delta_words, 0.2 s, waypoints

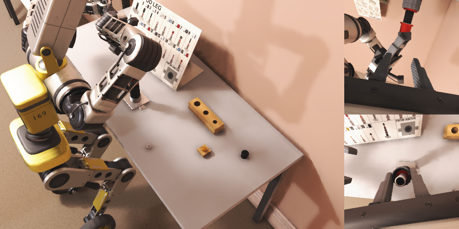R -162 915 1018, 26 91 32, 77 0 -64, 34. L -203 896 1105, 41 0 -91, 91 0 41, 40. Base. Camera 1186, 0 78 62, 100 0 0

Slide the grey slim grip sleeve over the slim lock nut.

R down 2 tipaway 0 close 1 L right 0
